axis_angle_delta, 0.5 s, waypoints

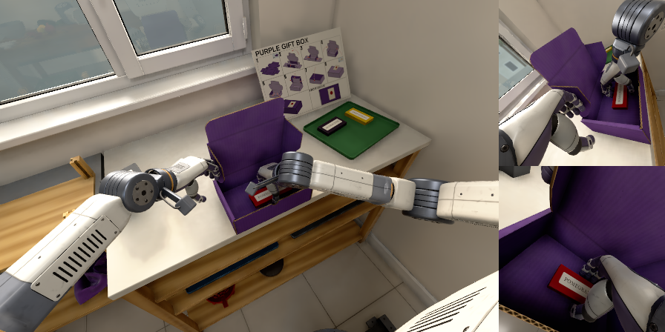R 539 -16 867, 1 0 -100, 100 -2 1, 58, tips 15 10 124, 21 84 125, 4 83 125, -13 84 122, -27 86 109. L 555 153 983, 14 -24 -96, -58 77 -27, 50, tips 16 -14 124, 21 -79 125, 4 -79 125, -12 -80 122, -28 -82 109. Base. Camera 157 179 1440, 65 -24 -72, -43 -90 -9

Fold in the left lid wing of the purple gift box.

right position: 0.1 -0.1 -0.8; rotation: 0.08 0.98 -0.18 0.6; gripper: 5.5; thumb: 0.2 0.5 0.0; index: -0.1 0.0 0.0; middle: 0.0 0.4 0.1; ring: 0.0 0.0 0.0; little: -0.1 0.1 0.0
left position: 0.1 -3.3 0.3; rotation: 0.00 -0.14 0.99 13.3; gripper: 5.0; thumb: 0.0 0.0 0.0; index: 0.1 -0.2 0.0; middle: 0.0 0.0 0.0; ring: 0.0 0.0 0.0; little: 0.0 0.0 -0.1
base: 0.0 0.0 0.0
